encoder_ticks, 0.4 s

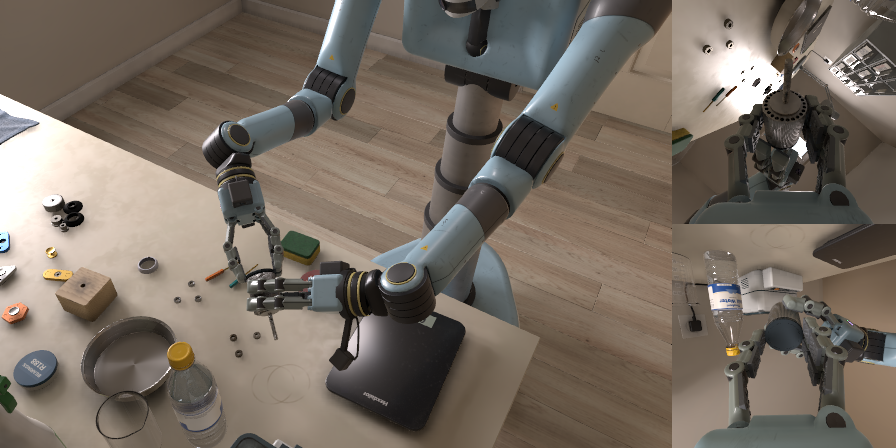R joints 24 4 85 56 -63 -53, 637 -108 158, 60 70 -39, -75 66 3, 43. L joints 46 -11 41 -118 63 40, 662 -85 139, 29 -90 -34, 63 -9 77, 43. Torso joints 441. Camera 1063 297 835, -60 -37 -70, -53 85 0
2322,2091,3014,2682,1335,1445,43,2575,1917,2511,706,2769,2498,43,441

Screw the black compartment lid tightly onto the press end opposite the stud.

2322,2090,3016,2677,1333,2040,31,2574,1917,2515,707,2770,2500,31,441
